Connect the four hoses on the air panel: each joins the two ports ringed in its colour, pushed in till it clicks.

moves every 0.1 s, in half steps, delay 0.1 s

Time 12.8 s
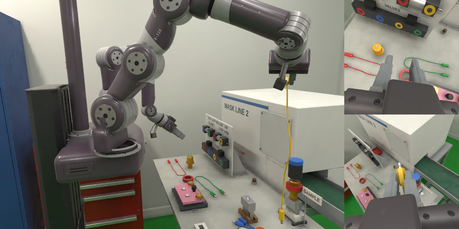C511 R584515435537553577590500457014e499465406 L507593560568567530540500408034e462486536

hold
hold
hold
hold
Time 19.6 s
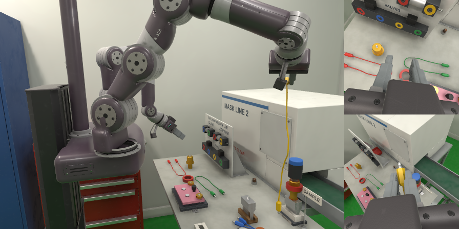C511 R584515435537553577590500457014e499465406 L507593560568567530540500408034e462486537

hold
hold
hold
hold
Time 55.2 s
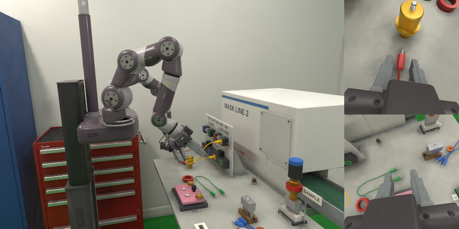C511 R527593495574567506507501400033e495487489 L510646605538570440416500446034e475538632

L500508496502500501467
hold
hold
hold
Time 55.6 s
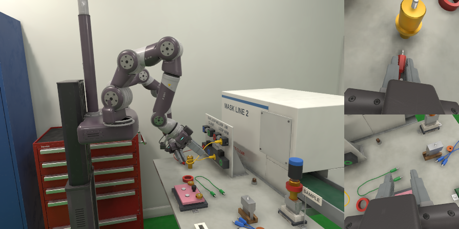C511 R527593495574567506507501400033e495487489 L510648604538571440416500446015e476539631

L498496499500498500500
L497478501500494500500
L496456502500488500500
L496428502500482500500
L497406498500474500500
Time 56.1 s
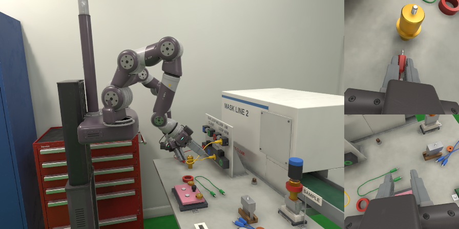C511 R527593496574567506507501400033e495487489 L510643605541571442418500442015e475535631

Re498500499 L500388493500466500500e469390466
L506380487500458500500
L514384478498452499500
L518398469498450499500
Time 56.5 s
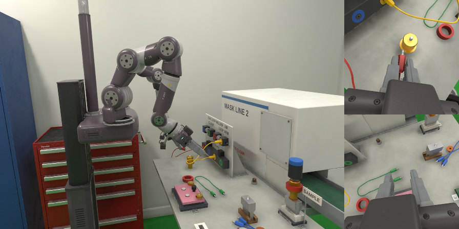C511 R527593495574567506507501400033e495487489 L510621604553572455435501424015e470512624

L524414463500450500500
L529428459500448500500
L531440456498448499500
L530450453499448497500
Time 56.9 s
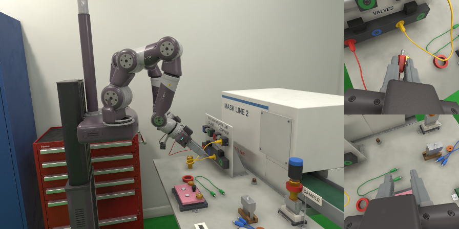C511 R527593495574567506507501400033e495487489 L516603596566572478467501406015e463494606

L532464454501452498500
L533480457500456500500
L535498463498462499500
L541514469498468499500
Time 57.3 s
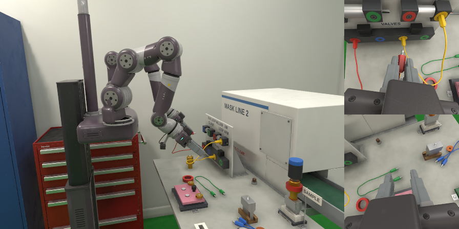C511 R526593495574567506507501400033e495487490 L522596588571571499497501400015e460489588

L555524481500476500500
L565526492500482500500
L558520502
L543512506499496497500
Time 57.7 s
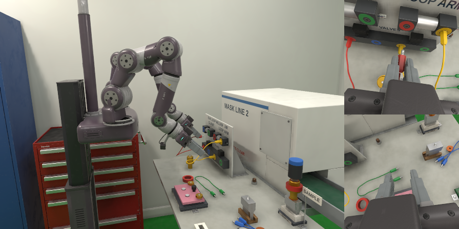C511 R527593495574567506507501400033e495487490 L534600581569571514520501402015e468495580

L523504508
hold
hold
hold
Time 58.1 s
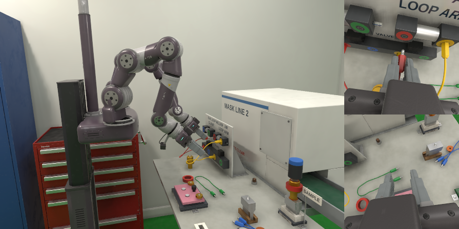C511 R527593495574567506507501400033e495487489 L541602582569571515521500402015e472499580

hold
hold
L498498503
hold
hold
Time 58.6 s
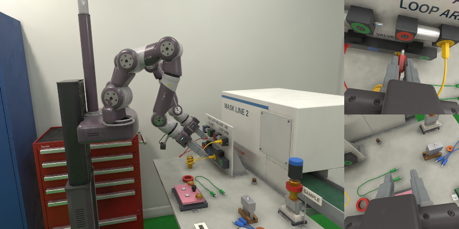C511 R527593495574567506507501400033e495487489 L541602582569570515521500402015e472499580

hold
L507498504501500498500
L517498506
L526498507500500496500
L528498508
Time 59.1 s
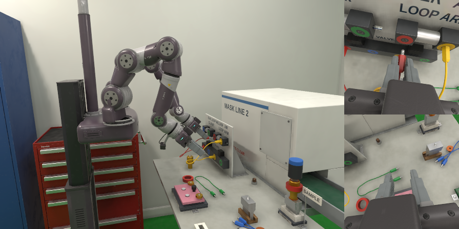C511 R527593495574567506507501400033e495487489 L543602583570570516521501402015e473499581

L525496506
L517498506
L516496505
L516498505
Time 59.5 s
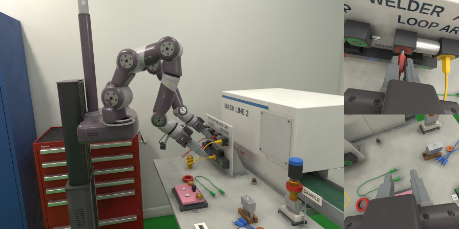C511 R527593495574567506507501400033e495487489 L548602584571569516521500402015e475501582

L520496506500498496500
L526494507502498494500
L528494508503500492500
L532494509501500491500
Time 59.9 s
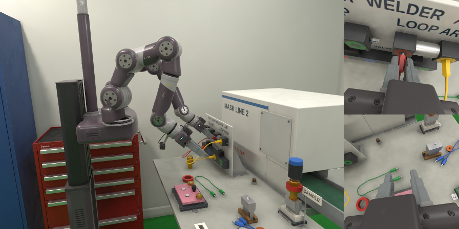C511 R526593495574566506507501400033e495487489 L550602585570569516522501402015e476502582

L535492508
L535488508
L535490508
L522498507
